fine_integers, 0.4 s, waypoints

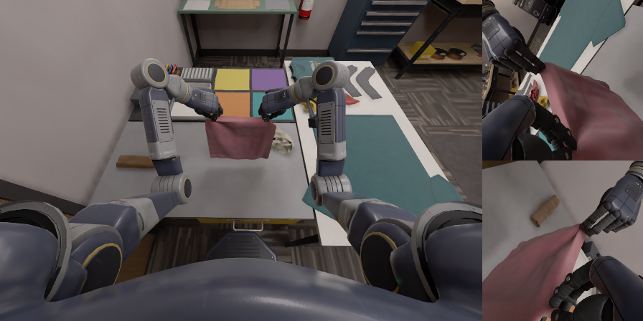R 543 -104 1081, 37 0 -93, 0 100 0, 0, tips 15 43 124, 25 56 126, 8 55 126, -10 43 56, -22 42 51. L 543 111 1081, 37 0 -93, 0 100 0, 0, tips 14 -46 123, 24 -54 126, 6 -57 125, -11 -43 56, -22 -42 51. Base. Head 0 60. Camera 102 0 1530, 50 0 -87, 0 -100 0
54307,-10392,108127,20,27637,31,0,1486,4269,12420,2466,5552,12551,798,5466,12559,-995,4308,5558,-2189,4162,5056,54320,11091,108113,26,27668,38,0,1352,-4550,12299,2412,-5402,12601,630,-5723,12470,-1052,-4318,5572,-2194,-4197,5086,0,0,0,16,10477

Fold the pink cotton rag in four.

53596,-10382,104596,1,27854,44,0,1701,6273,11532,2165,4583,12132,585,4343,12007,-1008,4334,5545,-2150,4162,5051,53610,11049,104573,-2,27862,82,0,1731,-6239,11553,2090,-4236,12107,571,-4842,12056,-1076,-4353,5546,-2127,-4118,5122,-2,7,1,40,10473
